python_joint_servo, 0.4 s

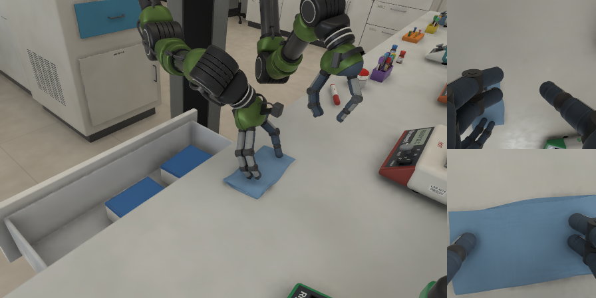R joints -20 52 53 46 -94 61, 741 131 185, 40 34 -85, 71 -71 5, 92, tips 0 -55 146, 12 54 147, -12 54 147. L joints 4 32 109 -20 -93 -145, 672 283 274, 29 -8 -95, 70 69 16, 36, tips 0 27 146, 12 -26 146, -12 -26 147. Torso joints 525. Camera 1270 -49 616, -79 12 -60, 10 99 7
right.servo_j([-0.349, 0.906, 0.922, 0.809, -1.643, 1.059])
right.gripper.move(0.092)
right.move_thumb(0.000, -0.055, 0.146)
right.move_index(0.012, 0.054, 0.147)
right.move_middle(-0.012, 0.054, 0.147)
left.servo_j([0.062, 0.561, 1.906, -0.353, -1.623, -2.525])
left.gripper.move(0.036)
left.move_thumb(0.000, 0.027, 0.146)
left.move_index(0.012, -0.026, 0.146)
left.move_middle(-0.012, -0.026, 0.147)
torso.move(0.525)

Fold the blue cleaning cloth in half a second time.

right.servo_j([-0.368, 0.861, 1.004, 0.771, -1.566, 1.188])
right.gripper.move(0.093)
right.move_thumb(0.000, -0.056, 0.145)
left.move_thumb(0.000, 0.028, 0.146)
left.move_middle(-0.012, -0.027, 0.147)
